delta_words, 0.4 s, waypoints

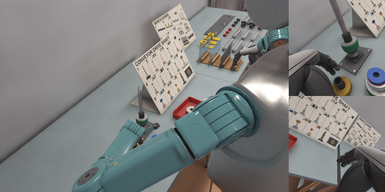R 430 631 984, 0 100 0, -54 0 84, 96, tips 15 -12 123, 21 106 124, 4 106 125. L -75 770 691, 23 96 15, 53 0 -85, 70, tips 15 -5 124, 24 -89 126, 7 -89 126. Base. Camera 844, -4 61 79, 100 6 0

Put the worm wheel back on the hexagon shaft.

R right 0 L left 18 down 35 away 17 tipaway 0 close 1t500499500i500501500m499501500 B500500500
